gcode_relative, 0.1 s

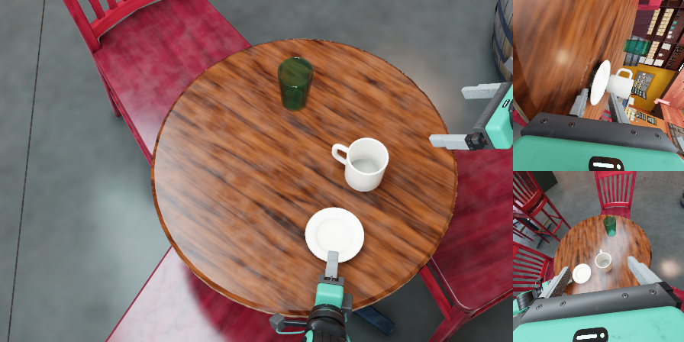R 451 -390 1073, 74 11 -66, 4 -99 -11, 110. L 509 -144 767, 44 -81 -40, 19 -35 92, 40. Camera 322 286 2180, 28 -32 -90, -80 -60 -3

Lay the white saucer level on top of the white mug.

T2 G91 G1 X1.9 Y-3.1 Z-0.7
